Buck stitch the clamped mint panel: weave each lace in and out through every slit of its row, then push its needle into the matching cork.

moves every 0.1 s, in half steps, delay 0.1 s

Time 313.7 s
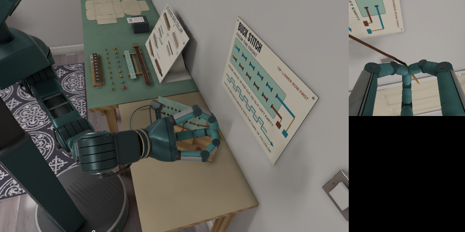C548 R528597325598489514500421439000t500494637i509505637m494504638e442632346

R455444453461524484500
R445436450456526481500
R437430449452530481500
R432428455452532483500
R432430463454530483500
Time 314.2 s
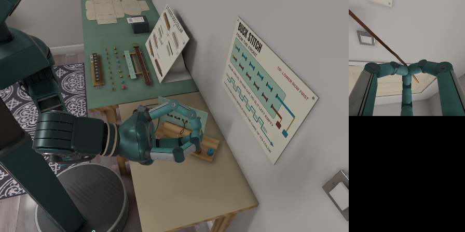C548 R516581313597477499477406473000t500494637i509505637m494504638e435632342

R435436469457526485500
R446446474465522490500
R458452477475518491500
R474458475487510495500
R487462470
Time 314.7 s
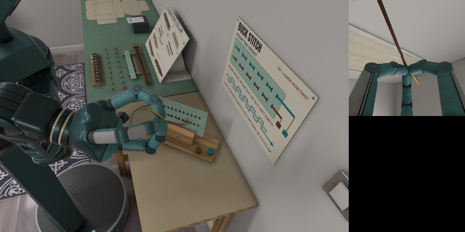C548 R500565304592463488465407513000t500494637i509505637m494504638e428630338

R493470475
R494478479
R496482483
R495482487
R497488492
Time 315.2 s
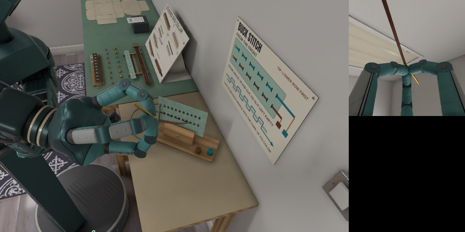C548 R498557298592462488464408516000t500494637i509505637m494504638e425620338

hold
Rt500512491i485492488m516491486
Rt500513490i484491486m518490484
Rt500514488i483490484m519489482
R498500502
